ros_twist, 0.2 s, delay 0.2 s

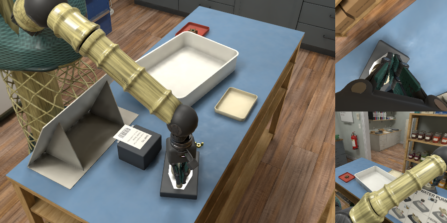R 737 -772 90, 0 0 -100, -95 -30 0, 3. Base. Camera 800 -1483 989, -11 74 -67, 99 15 0

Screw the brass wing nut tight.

twist: {linear: {x: 0.000, y: 0.006, z: 0.004}, angular: {x: 0.00, y: 0.00, z: 0.00}}
gripper: {position: 0.000}
cmd_vel: {linear: {x: 0.000, y: 0.000}, angular: {z: 0.00}}
